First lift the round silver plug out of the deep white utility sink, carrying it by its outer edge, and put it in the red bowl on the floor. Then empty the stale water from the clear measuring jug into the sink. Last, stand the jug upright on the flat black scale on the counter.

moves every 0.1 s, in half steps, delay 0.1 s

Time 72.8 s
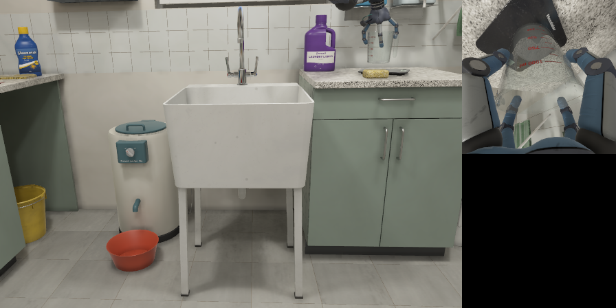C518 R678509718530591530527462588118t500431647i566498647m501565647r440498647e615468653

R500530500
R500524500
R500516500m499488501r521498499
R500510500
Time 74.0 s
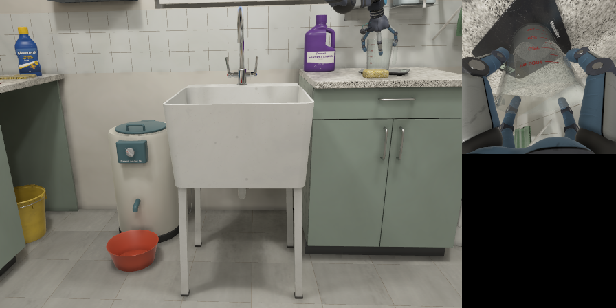C518 R679516718530591530528462588122t500429646i568499646m501567647r438498647e613471653

R498496501t500497500i503499500m500503500r497500500
R497494499t500495500i507500500m500507500r491501500
R496486495t500494500i509501500m499511500r487501500
R492478492t500493500i510501500m499513500r486501500
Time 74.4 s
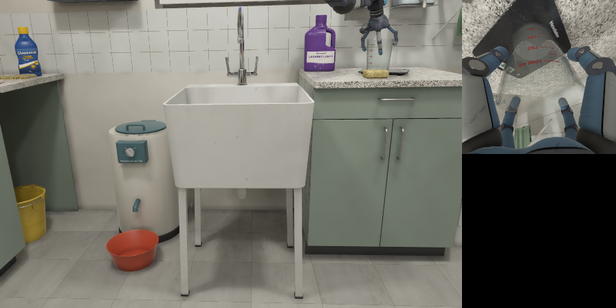C518 R678516718530591530527462588128t500426646i571498647m501570647r434498647e613471653

R489464490t500492500i511501500m499513499r487501500
R484454483500500500500t500493501r489501500
R475450474501500497500m500503500
R463452466505500496500t500498500
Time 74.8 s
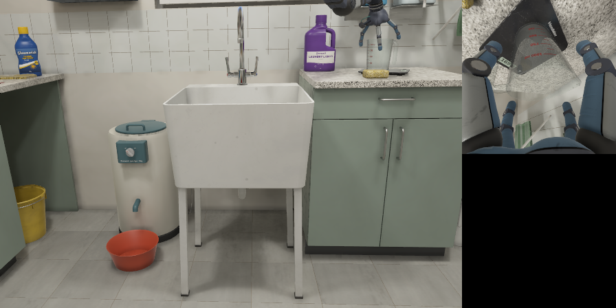C518 R676508715530590530527461588150t500416647i585500646m500586646r417500647e612474651

R451464452508500492500
R441474440510500489500
R434480433512500488500
R435480437514500487500
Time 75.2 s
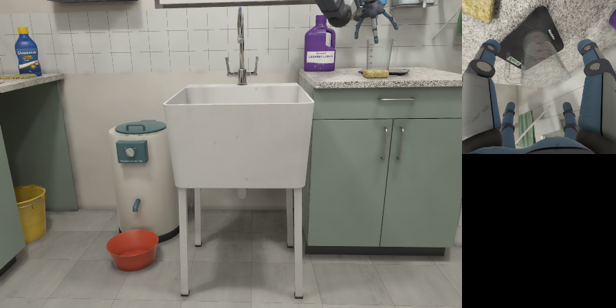C518 R666500705536587535525455586150t500414647i586500646m500586647r414500647e606486645

R447486449511500491500
R463490464506500493500
R480494480503500497500
hold
